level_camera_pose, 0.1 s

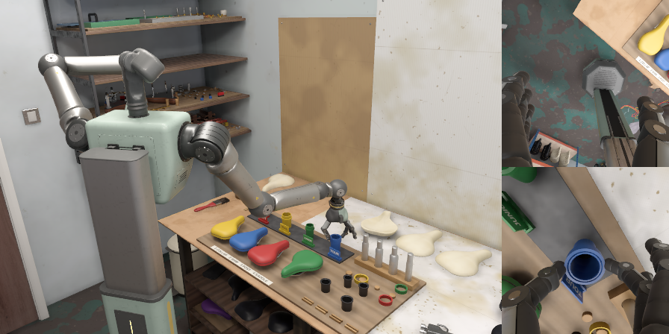R 317 970 1621, 0 100 9, 98 -2 18, 45, tips 0 -33 145, 23 78 145, 0 30 146, -23 77 145. L -516 521 1823, 0 100 0, 96 0 -29, 126, tips 0 76 145, 23 -74 147, 0 -74 147, -23 -74 147. Base. Camera 1059, -2 36 93, 100 5 0
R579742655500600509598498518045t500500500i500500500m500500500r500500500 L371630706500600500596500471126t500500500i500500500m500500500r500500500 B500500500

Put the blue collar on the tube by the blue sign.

R579742655501600509598498518046t500499500i500501500m500501500
